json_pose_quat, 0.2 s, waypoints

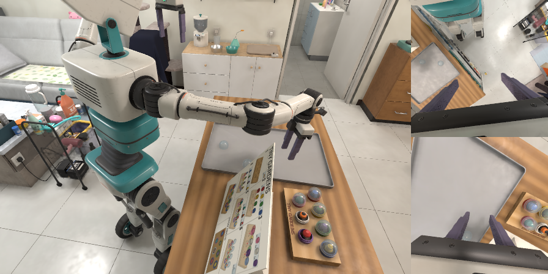R 438 -571 110, -8 7 -99, -68 -73 0, 59. L 431 88 468, 0 0 -100, 0 100 0, 128. Base. Camera -345 -760 781, 60 50 -63, 64 -77 0
{"right": {"position": [0.438, -0.571, 0.110], "rotation": [0.017, -0.929, 0.366, 0.048], "gripper": 0.059}, "left": {"position": [0.431, 0.088, 0.468], "rotation": [0.000, 0.000, -1.000, 0.000], "gripper": 0.128}, "base": [0.000, 0.000, 0.000]}

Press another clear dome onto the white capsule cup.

{"right": {"position": [0.459, -0.522, 0.107], "rotation": [0.011, -0.940, 0.339, 0.038]}, "left": {"position": [0.432, 0.089, 0.468]}}
